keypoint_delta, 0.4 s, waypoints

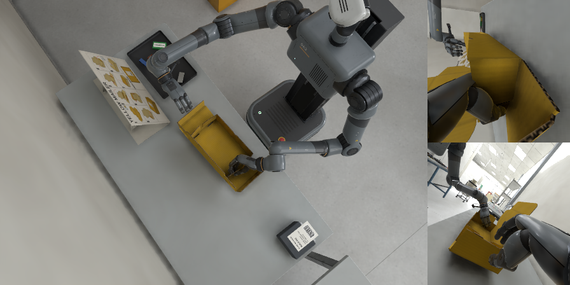R -127 1366 490, 29 87 -40, 49 -49 -72, 34, tips 17 22 124, 26 72 125, 6 72 125, -15 73 121. L 97 1483 203, -57 65 -51, 69 3 -73, 0, tips 15 -34 123, 23 -47 124, 6 -50 123, -13 -51 121. Base. Camera 1511, 0 97 22, 100 0 0

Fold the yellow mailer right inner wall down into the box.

R486583517519484468510476481t500499500i500501500m500500500r500500500 L501510500499498499499498499t503481494i499507496m500504498r500503499 B500500500
